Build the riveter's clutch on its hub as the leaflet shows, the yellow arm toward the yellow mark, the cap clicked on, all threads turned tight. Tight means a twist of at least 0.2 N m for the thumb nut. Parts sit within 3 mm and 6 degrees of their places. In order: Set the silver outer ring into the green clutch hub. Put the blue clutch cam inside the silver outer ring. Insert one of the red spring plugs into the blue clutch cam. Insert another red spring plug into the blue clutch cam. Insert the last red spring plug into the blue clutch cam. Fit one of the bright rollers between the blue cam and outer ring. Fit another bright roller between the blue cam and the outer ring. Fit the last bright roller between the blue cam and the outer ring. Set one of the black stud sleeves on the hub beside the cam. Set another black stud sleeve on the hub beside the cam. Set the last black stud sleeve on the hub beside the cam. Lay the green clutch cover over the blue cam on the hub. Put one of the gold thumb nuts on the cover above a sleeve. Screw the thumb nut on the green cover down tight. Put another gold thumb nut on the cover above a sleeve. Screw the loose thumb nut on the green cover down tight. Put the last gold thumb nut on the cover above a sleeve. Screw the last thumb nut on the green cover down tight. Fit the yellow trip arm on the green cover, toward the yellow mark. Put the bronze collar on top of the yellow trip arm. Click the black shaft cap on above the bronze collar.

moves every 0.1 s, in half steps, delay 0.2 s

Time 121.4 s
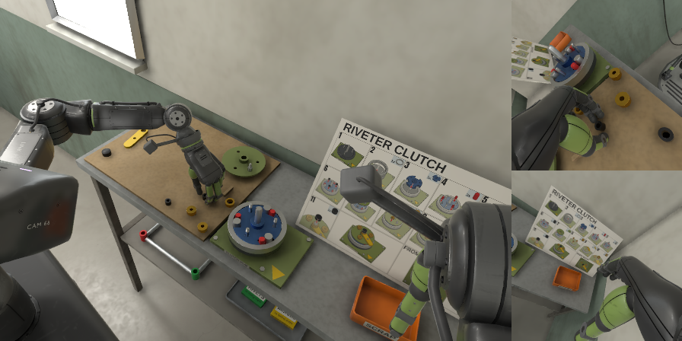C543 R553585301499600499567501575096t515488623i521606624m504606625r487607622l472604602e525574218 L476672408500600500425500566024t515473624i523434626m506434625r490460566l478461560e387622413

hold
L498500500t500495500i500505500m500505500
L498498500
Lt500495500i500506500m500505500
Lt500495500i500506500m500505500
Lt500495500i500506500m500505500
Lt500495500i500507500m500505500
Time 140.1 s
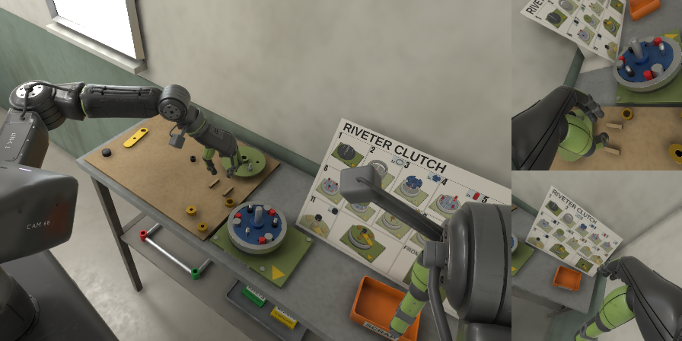C543 R553585301499600499567501575096t515488623i521606624m504606625r487607622l472604602e525574218 L483656419501600500400501501024t515473624i524434626m507433626r490459565l478461559e385612412

L435518581500518502500e477514497
L437516579500516500500
L446514566500514500500
L459510549500512502500
L474506530502508502500
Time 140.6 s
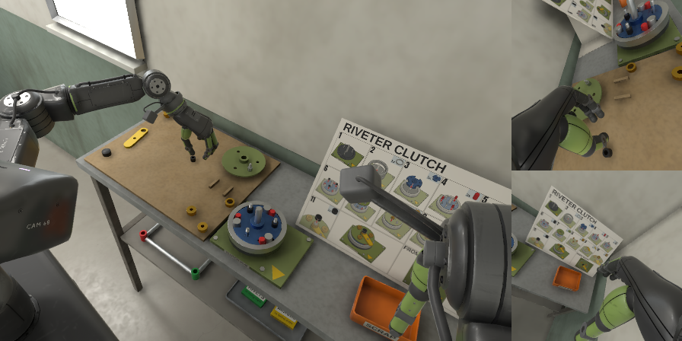C543 R553585301499600499567501575096t515488623i521606624m504606625r487607622l472604602e525574218 L466661441501600499401501517024t515473624i524434626m507433626r490460566l478461559e378618412

L487502515
hold
hold
hold
hold
hold
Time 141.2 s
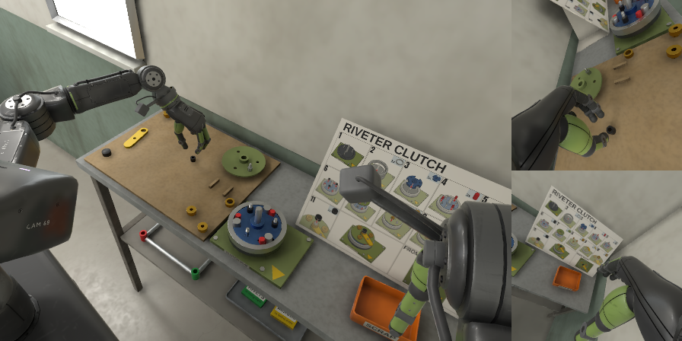C543 R553585301499600499567501575096t515488623i521606624m504606625r487607622l472604602e525574218 L462662445500600500402500520024t515473624i524434626m507433626r490460566l478461559e378619412

L502498498
hold
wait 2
L498506498
L498516498
L496526501
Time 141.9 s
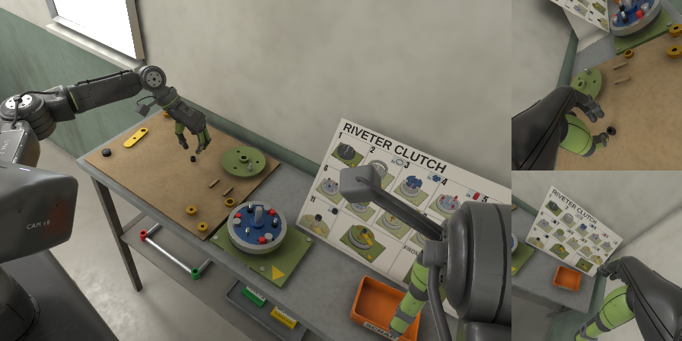C543 R553585301499600499567501575096t515488623i521606624m504606625r487607622l472604602e525574218 L463663445500600500402500520024t515473624i524434626m507433626r490460566l478461559e378619412

L496532501
L498534498
L500530498
L498518498
L498508498e500496502
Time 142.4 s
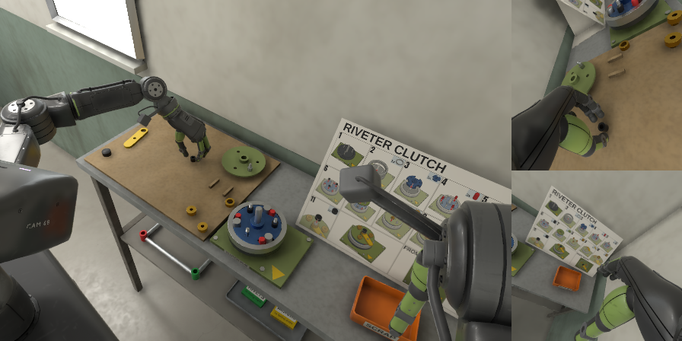C543 R553585301499600499567501575096t515488623i521606624m504606625r487607622l472604602e525574218 L462672445500600500402500520024t515473624i524434626m507433626r490460566l478461559e378622412

hold
hold
hold
L500500500t500495500i500506500m500506500
hold
Lt500495500i500507500m500506500
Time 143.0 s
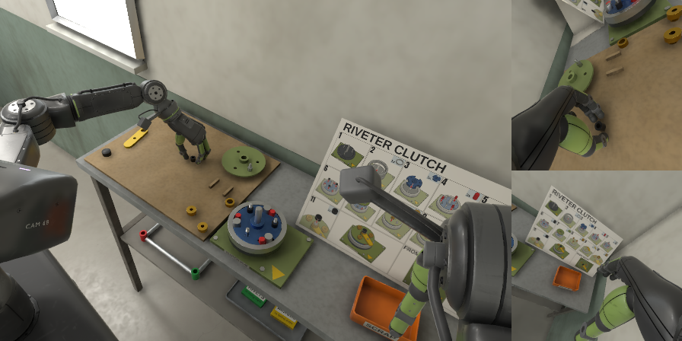C543 R553585301499600499567501575096t515488623i521606624m504606625r487607622l472604602e525574218 L462672445500600500402500520022t515472624i524435626m507434626r490460566l478461559e378622412

Lt500496500i500507500m500506500
Lt500496500i500507499m500506500
Lt500496500i500508499m500506499
Lt500498499i499503499m499502499
Lt500492498i499503499m499503498r500500499l501500499
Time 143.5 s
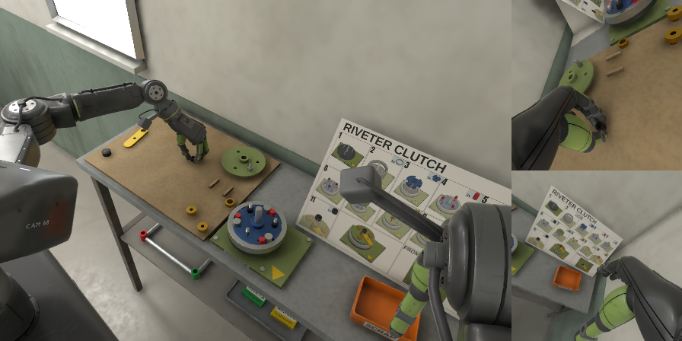C543 R553585301499600499567501575096t515488623i521606624m504606625r487607622l472604602e525574218 L463672445500600500402500520008t515467625i525445626m507443626r490460566l478461559e378622412

Lt501487496i498505498m499505497r500500497l501500497
L498496500t501486495i499506498m500506497
L498482500498502500500t501486495i498507497m500507497r500500497
L501468496500506500500t501487496i498508497r500500497l501500498
L515464472500516500500l501499498
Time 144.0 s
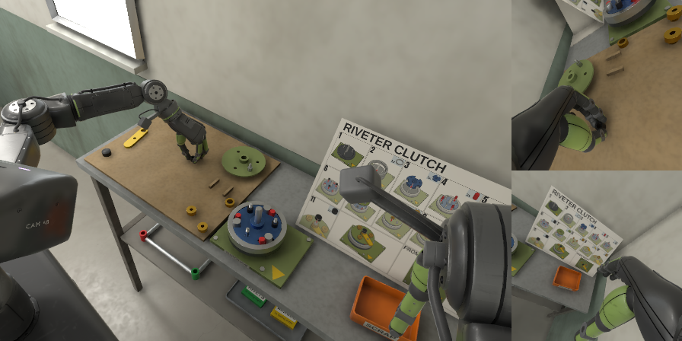C543 R553585301499600499567501575096t515488623i521606624m504606625r487607622l472604602e525574218 L462670445500600500402500521006t515465624i524444626m506443625r490460563l479461557e378621412

L530468447500526500500r500500497l500499498
L541472430500532500500r500499497l500500498
L545474421500534500500e529488504
L548476416500534500500r500499497l500499498e536488505
L547476414498536500500e544492505
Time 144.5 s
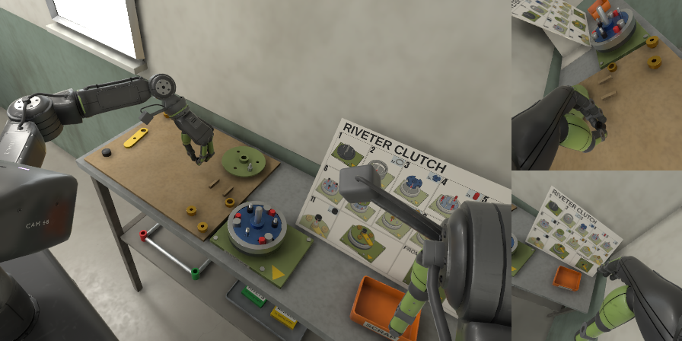C543 R553585301499600499567501575096t515488623i521606624m504606625r487607622l472604602e525574218 L471663431500600500410500544006t515465624i524445626m506443625r490460559l479460554e384619413

L547476414498536500500e550490504
L547478414500536500500i499507498r500499499l500499499e551488502
L546478417500536500500
L546474417498536500500
L546476417498534500500r500498499
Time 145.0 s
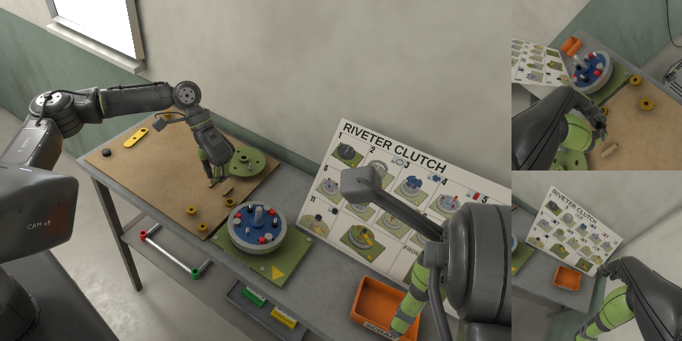C543 R553585301499600499567501575096t515488623i521606624m504606625r487607622l472604602e525574218 L484657408499600500430500572006t515465624i524445626m506443625r490458556l478458551e398616414

L547476414500534498500e567486490
L546476415500534498500e575484486
L546476417498536500500e577486480
L546476417498536500500
L543480422500534500500
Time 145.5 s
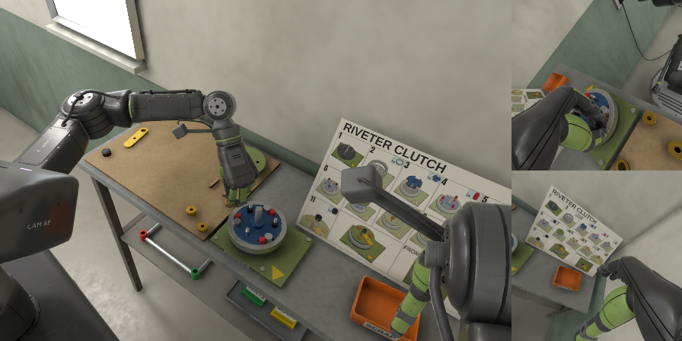C543 R553585301499600499567501575096t515488623i521606624m504606625r487607622l472604602e525574218 L499650382499600499462500592006t515465624i525445626m506443625r490457556l478458551e418613410

L530490441500526498500
L515506466500520498500
L503510487500512500500
L499506496
hold
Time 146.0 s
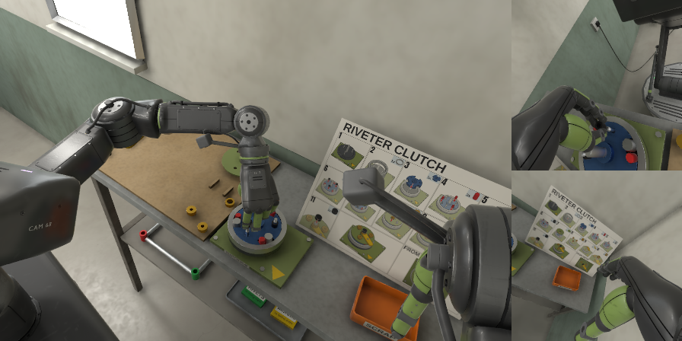C543 R553585301499600499567501575096t515488623i521606624m504606625r487607622l472604602e525574218 L506650371499600500481500598006t515465624i525445626m506443625r490457556l478458551e432613404

hold
hold
hold
hold
L494498501
hold
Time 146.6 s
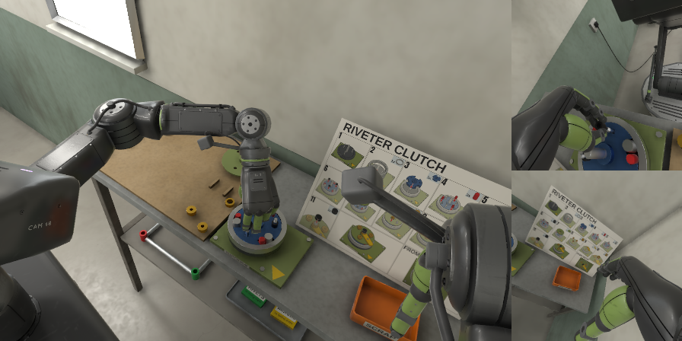C543 R553585300499600499567501575096t515488623i521606624m504606625r487607622l472604602e525574218 L506650371499600500480500598006t515465624i525445626m506443625r490457556l478458551e433613404

hold
L498498500
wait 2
L496500501498502498500
L496502503495502497500
L496504503
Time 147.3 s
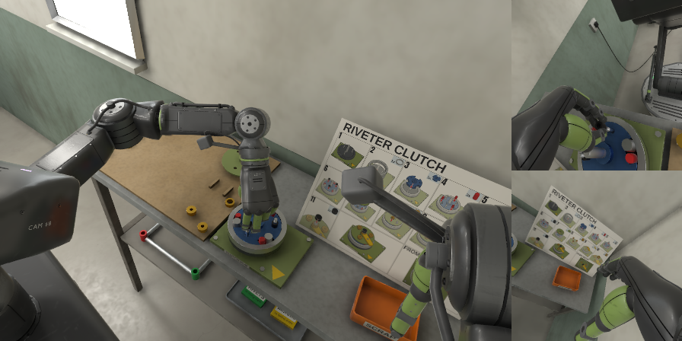C543 R553585300499600499567501575096t515488623i521606624m504606625r487607622l472604602e525574218 L505651371500600498481501598006t515465624i525445626m506443625r490457556l478458551e432614405

L496506501
L496508501
L498508500
L498508500
L498508498
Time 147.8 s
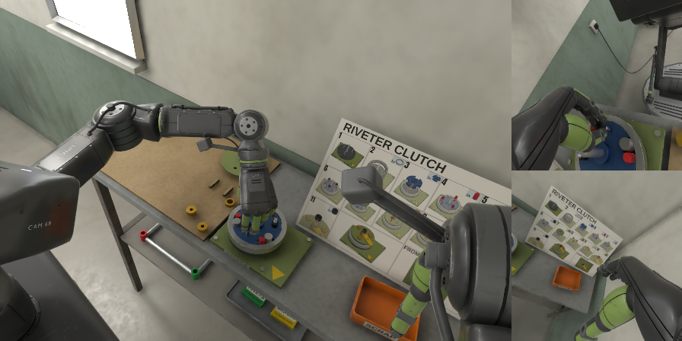C543 R553585300499600499567501575096t515488623i521606624m504606625r487607622l472604602e525574218 L505653372500600498481502598006t515465624i525445626m506443625r490457556l478458551e432616405

L496508501i498508497m500506498
L496508501
L498506500
L498506500e500498500
L496508499t500488496i498506497e496494501
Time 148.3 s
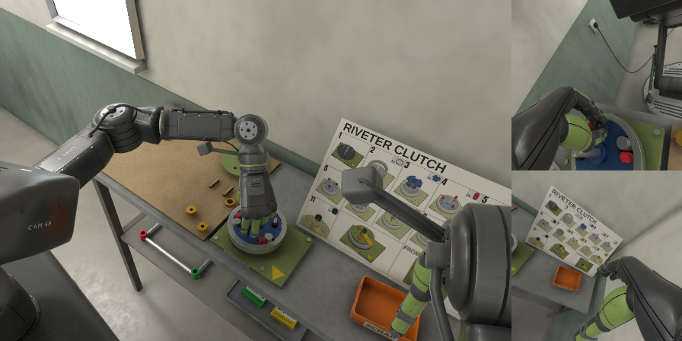C543 R553585301499600499567501575096t515488623i521606624m504606625r487607622l472604602e525574218 L505655372500600497481502598006t515465624i525445626m507443626r490457556l478458551e431617405

L496508501t500490497i498506498m499505498e496498501
L498508500i498505498e500508500
L498506500t501490497
L498508500i498506498
L498508500
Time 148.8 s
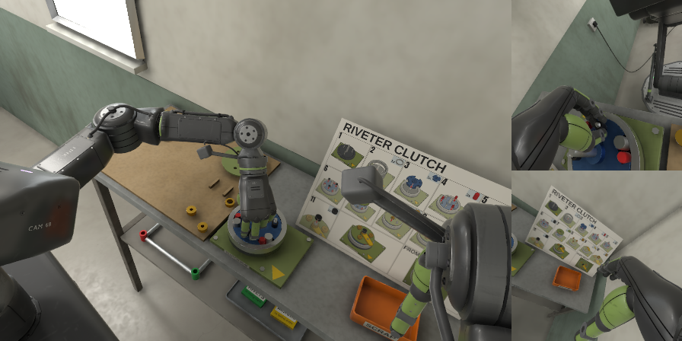C543 R553585300499600499567501575096t515488623i521606624m504606625r487607622l472604602e525574218 L505658372500600498481502598006t515465624i524444626m506443626r490457556l478458551e431617405

hold
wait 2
Lt500495499i499503499m500503499
L498498500500498500500t500501500i500501500m500501500
Lt500502500i500498500m500498500
L498496500t500504500i500496500m500496500
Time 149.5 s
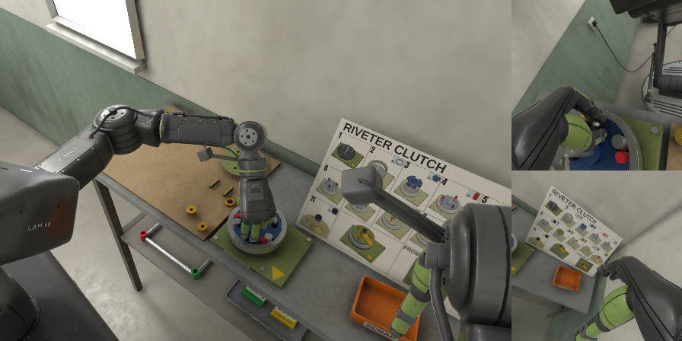C543 R553585300499600499567501575096t515488623i521606624m504606625r487607622l472604602e525574218 L505659372500600498481502598007t515466624i524444626m506443626r490457556l478458551e431618406

L498482500t500506500i501489500m500492499r500501502l500501501
L496462499t500504500i500491499m500494499r500504504l501502505
L496440499t500501500i499496499m500497499r500501505l500501503
L498426498i499501500r500501503l501502503e503458493
L498438498i500502500m500501500r499499504l501502503e507464492
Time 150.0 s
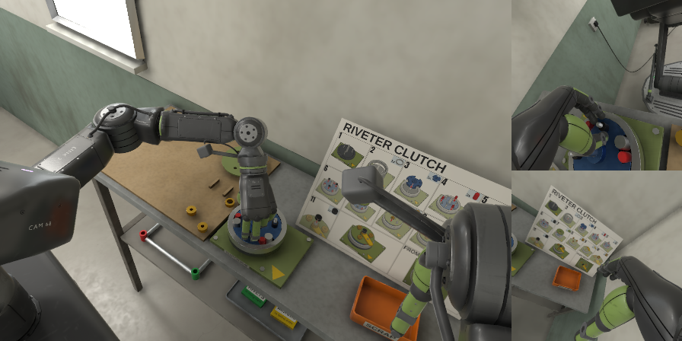C543 R553585301499600499567501575096t515488623i521606624m504606625r487607622l472604602e525574218 L505654372500600498480502598022t515471625i524434626m506435625r490459559l478460554e431615405

L498458500
L498480500r500499503l500500502
Lr500500502l500500501
Ll500500501
Lr500501501l500500501
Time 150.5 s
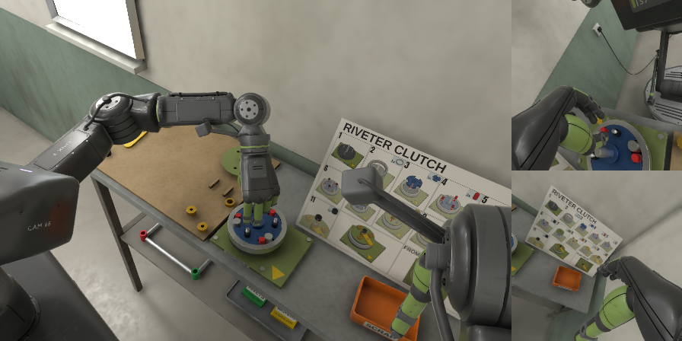C543 R553585301499600499567501575096t515488623i521606624m504606625r487607622l472604602e525574218 L505642372500600498480502598020t515471625i524436625m506436625r490459564l479462558e432609404

hold
Lt500504501i500494502m500503498r500500501
Lt500516502i498480503m499515486
Lt500531501i497470501m499521468r500500501
Lt500535498i493468497m500514460
Lt500526496i494478495m501503468
Li494489497m501500482
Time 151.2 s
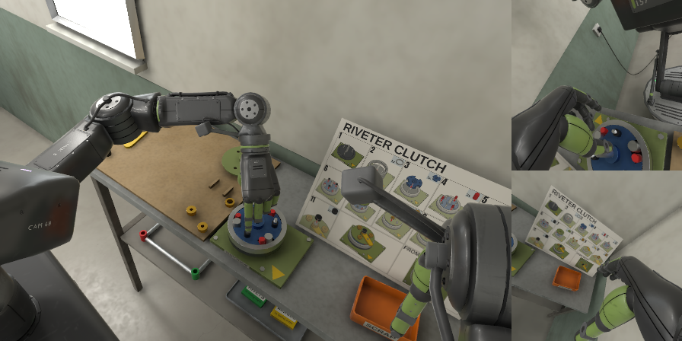C543 R553585300499600499567501575096t515488623i521606624m504606625r487607622l472604602e525574218 L505642372500600498480502598053t515499626i521405627m505457593r490459566l478461559e432609404

Lm501501492
Li499497499
hold
hold
L496486501500494500500t500492502i500505502
L497476505500484500500t500483502i500512502
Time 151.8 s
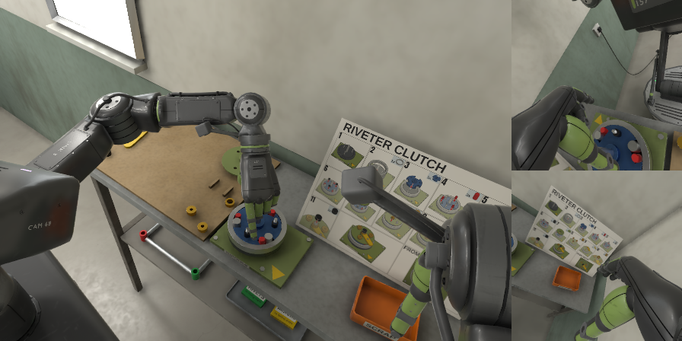C543 R553585300499600499567501575096t515488623i521606624m504606625r487607622l472604602e525574218 L505642372500600498480502598072t515512623i515394624m507457575r490459566l478461559e432610404

L495476517498470502500
L494486532496460503500t500489500i500512500
L495502552496456503500t500492499i500510499e459496517
L494518571497452505500t500490500i500511500
L493524575497448505500t500489500i500512500
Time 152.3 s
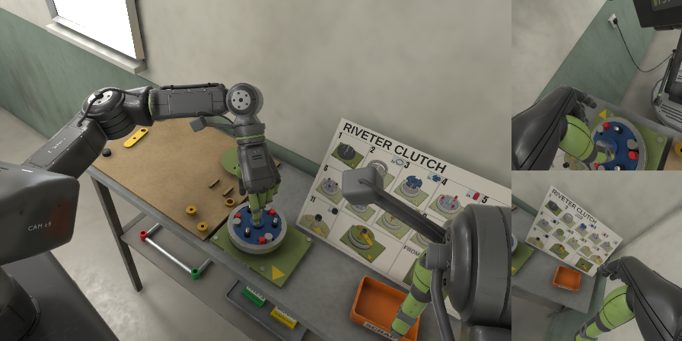C543 R553585300499600499567501575096t515488623i521606624m504606625r487607622l472604602e525574218 L505639379499600496453503588044t515493625i515412625m507457575r490459566l478461559e425607407

L491524575499448504500t500499500i500503500
L491524573499450504500t500496499i500506499m500500498r500500499l501499499
L493524573496450503500t500498500i500505500m500499500r500501500l501500501e461504510
L493524575496450503500t500497500e465498507
L493522573498450502500t500501500i499499500l500500501
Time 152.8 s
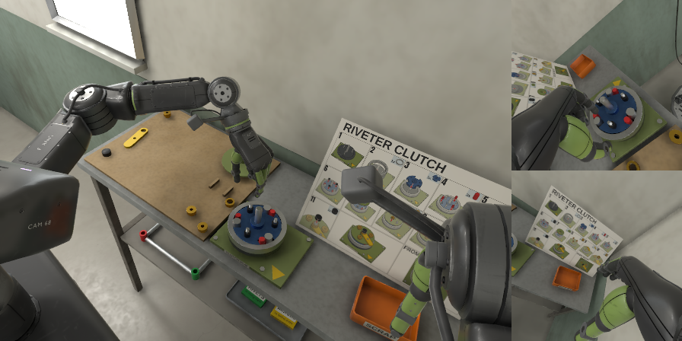C543 R553585301499600499567501575096t515488623i521606624m504606625r487607622l472604602e525574218 L503646397497600492419502559030t515485624i515422625m507457574r490459566l479461559e413610411

L492522569496448503500t500495499i500504499m500500499r500500499l500500499
L491522565496450501500t500497500i500501500m500501500r500499500l500499500
L491520565496450499500t501496500i501505500m500500499
L493520563496450499500t500501500i500499500m500500501r500500501
L493520563496450499500t500501500i500499500e480494500
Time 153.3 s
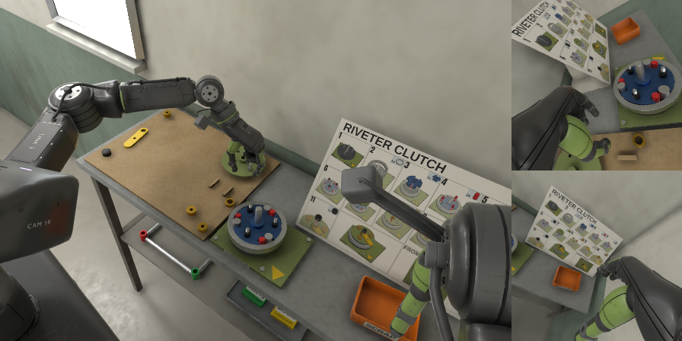C543 R553585301499600499567501575096t515488623i521606624m504606625r487607622l472604602e525574218 L502653419501599486400502509023t515480624i515427625m507457574r490459566l479461560e405611412

L491520565496448499500t500501500
L493520563496450499500
L492520561496452501500
L495516552496458501500
L496510538498468500500
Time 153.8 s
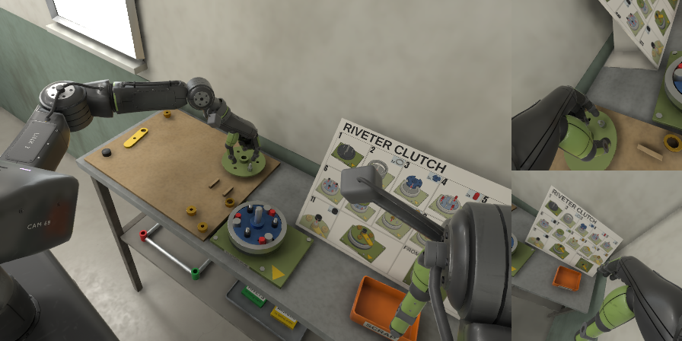C543 R553585301499600499567501575096t515488623i521606624m504606625r487607622l472604602e525574218 L500659436508598483408501462025t515481624i515426625m507456575r490460567l479460560e402610413

L495506524500480500500
L498502511500490500500
L498500502500496500500
hold
hold
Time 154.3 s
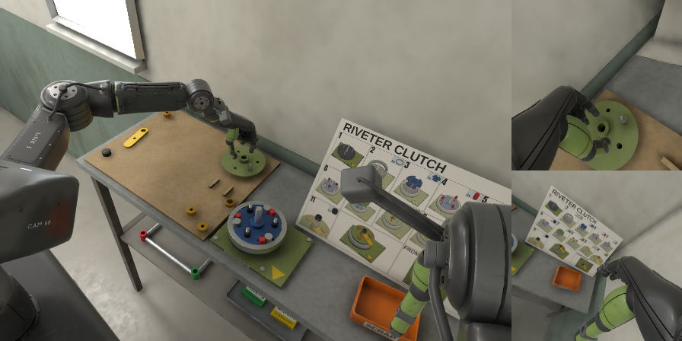C543 R553585301499600499567501575096t515488623i521606624m504606625r487607622l472604602e525574218 L500661443511598483416500446025t515481624i515426625m507456575r490460567l479460560e403609412

L498504502500498500500
L501514506e510500500
L503522505500498500500
L501524504
L498520500
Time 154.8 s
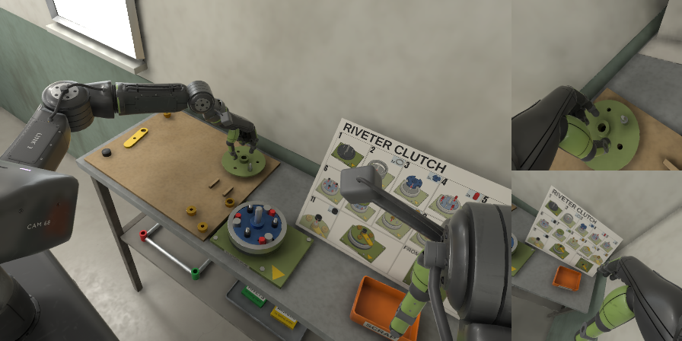C543 R553585301499600499567501575096t515488623i521606624m504606625r487607622l472604602e525574218 L501664444512598483417500445025t515481624i515426625m507456575r490460567l479460560e404610412

L498510500
hold
hold
hold
Lt500495500i500504500
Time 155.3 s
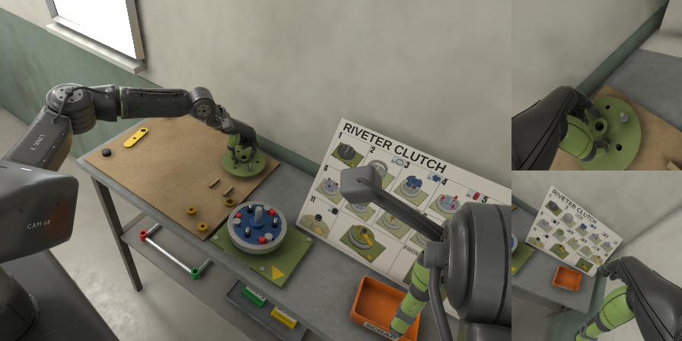C543 R553585301499600499567501575096t515488623i521606624m504606625r487607622l472604602e525574218 L501667444511598483417500445025t515481624i515426625m507456575r490460567l479460560e405611413

L500500500500498500500
Li500504500
Lt500496500i500504500
Lt500496500
Lt500496500i500504500
Lt499495500i499504500
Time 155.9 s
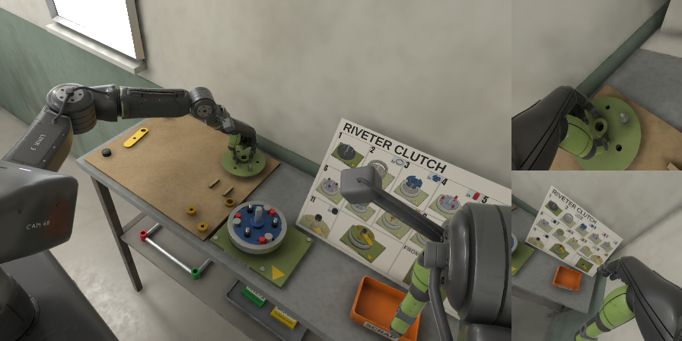C543 R553585301499600499567501575096t515488623i521606624m504606625r487607622l472604602e525574218 L501667444511598483417500444018t516477624i515432625m507456575r490460567l479460560e405611413

Lt499495500
Lt499495500i500499500
Lt500493498i501506498m500500499r500500499
L498498500t501481494i503519494m500500497r500500497l500500498
L498494500t503470488i505530488
L498488500t503467487i506532486m500500497r500500497l501500497
L498482498t502475491i504524490m500500497r500500497
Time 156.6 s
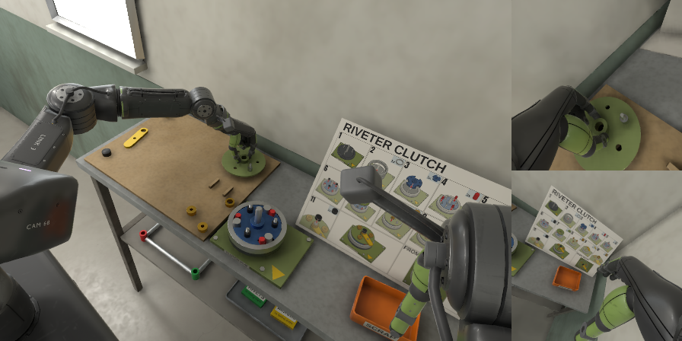C543 R553585301499600499567501575096t515488623i521606624m504606625r487607622l472604602e525574218 L501667444511598483417500444011t516472624i516436625m507456572r490460564l479460558e405611413

L500478498t503474491i504525490m500500497r500500497l501499498
L500476498t504471489i505528488m500500497r500500497l500500498
L498470498t504468487i503531486m500500497r500500497l500500498
L498462498t507469487i501531485m500500497l500500498
L500448492m500500497r500499497l500499498
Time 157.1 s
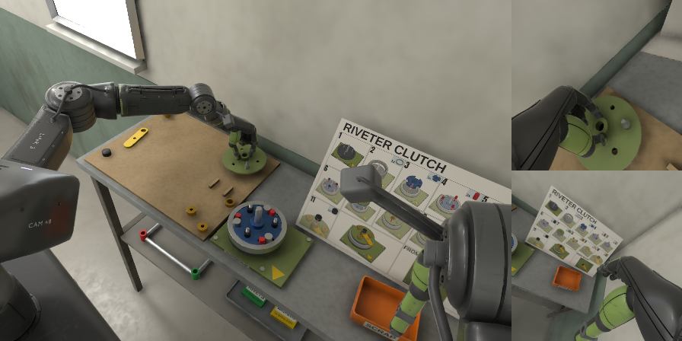C543 R553585301499600499567501575096t515488623i521606624m504606625r487607622l472604602e525574218 L501663444511598483417500444011t513472624i518436625m507456568r490460560l479460555e405610412

L502440479500502500500t508468487i504531486m500500497l500499498
L506446450e494464493
L510458420t504468487m500499498r500499499l500499498e492460491
L511464406e494462491
L511466406e500464490
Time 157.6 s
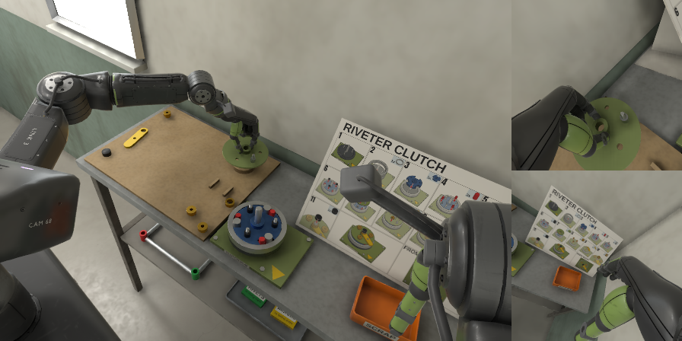C543 R553585301499600499567501575096t515488623i521606624m504606625r487607622l472604602e525574218 L503650431511598483417500445011t517472624i515436625m507455563r490459557l478459552e403602411

L511466408i506530486r499499499e506466489
L511468408e511464485
L513466407e515462485
L513466405e521464483
L513466405500502500500e525462481
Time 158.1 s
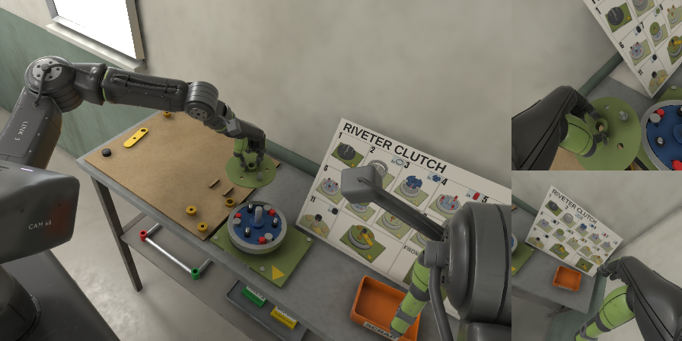C543 R553585301499600499567501575096t515488623i521606624m504606625r487607622l472604602e525574218 L507643408511598483417500444012t517472624i515436625m507455563r490458556l478458551e404592407

L509468408
L509470416
L509480427500500500500
L504500450
L501518475
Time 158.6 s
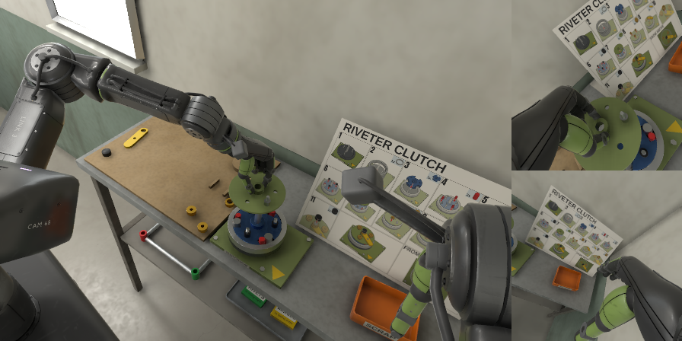C543 R553585300499600499567501575096t515488623i521606624m504606625r487607622l472604602e525574218 L511637382511598484416500445012t517472624i515436625m507455563r490458556l478458551e412583402

L496520493t502468487r500499500
L496508499
hold
hold
hold
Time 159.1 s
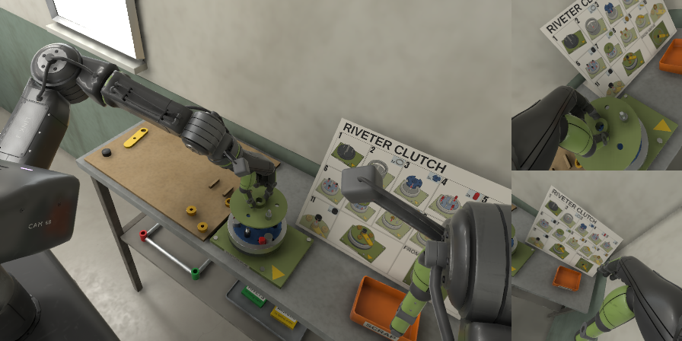C543 R553585301499600499567501575096t515488623i521606624m504606625r487607622l472604602e525574218 L511641381511598484417500445011t517472624i515436625m507455563r490457556l478458551e413584402

hold
L498496500
L498496500500504498500
L500496498499506496500e496500501
L498498498e498500498
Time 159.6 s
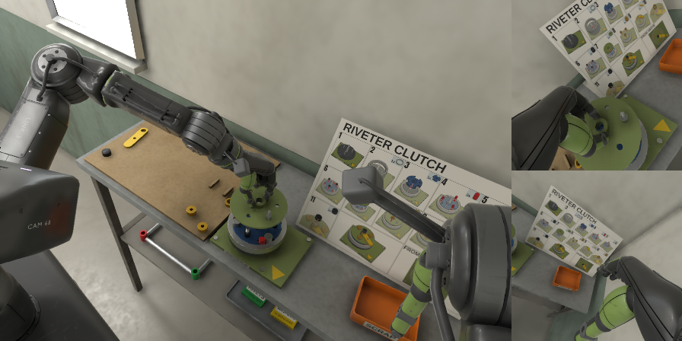C543 R553585301499600499567501575096t515488623i521606624m504606625r487607622l472604602e525574218 L511641380511598483416500446011t517472624i515436625m507455563r490457556l478458551e413584402

L498500498500504498500e500502500
L498504498
L498504500t502469487i506531486
L496506499
L496504499
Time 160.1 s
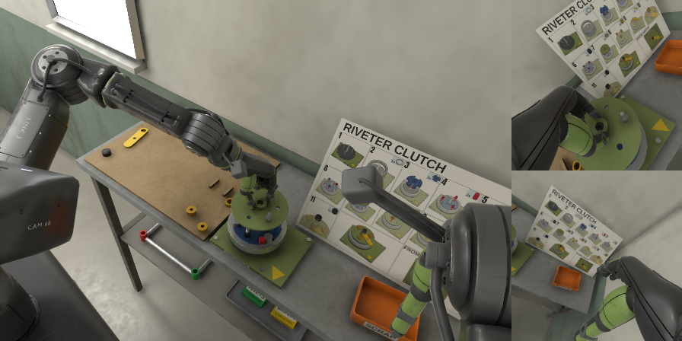C543 R553585301499600499567501575096t515488623i521606624m504606625r487607622l472604602e525574218 L512643380512598483414501448012t517472624i515436625m507455563r490457556l478458551e413585403

L496504499
L496504501
L496506501
L498506500
L498504498
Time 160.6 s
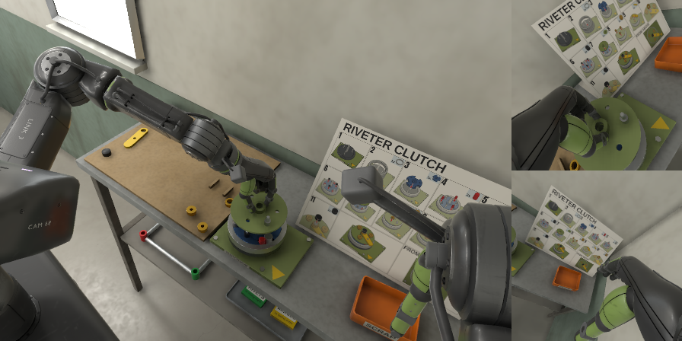C543 R553585301499600499567501575096t515488623i521606624m504606625r487607622l472604602e525574218 L511646380512598483414501448011t516472624i515436625m507455563r490457556l478458551e414586403

L496504499
L496506499
L496506501
L496504501
L496504499
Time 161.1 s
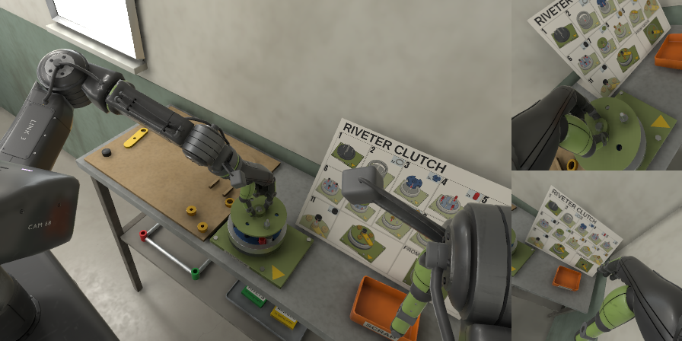C543 R553585301499600499567501575096t515488623i521606624m504606625r487607622l472604602e525574218 L511649380512598483414501448011t516472624i515436625m507455563r490457556l478458551e414587404

hold
hold
hold
L498496500500498500500
L498496500500494500500
hold
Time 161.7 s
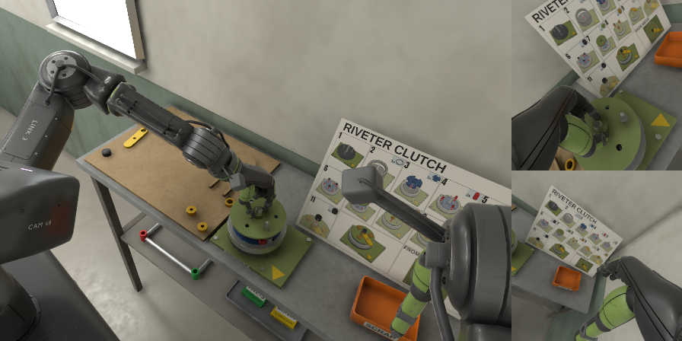C543 R553585301499600499567501575096t515488623i521606624m504606625r487607622l472604602e525574218 L511650380512598483415501448011t516472624i515436625m507455563r490457556l478458551e415588404

hold
L496496501
L496498501
L498502500
L498504498
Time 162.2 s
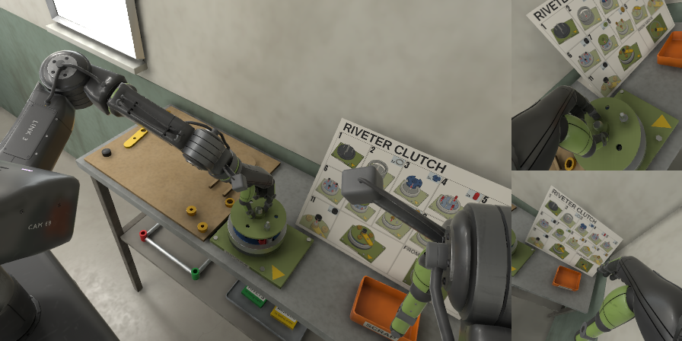C543 R553585301499600499567501575096t515488623i521606624m504606625r487607622l472604602e525574218 L511651380512598483416501446011t516472624i515436625m507455563r490457556l478458551e415588404

L496504499
L496504499
L496504501
L498506500
L498506500e504498497
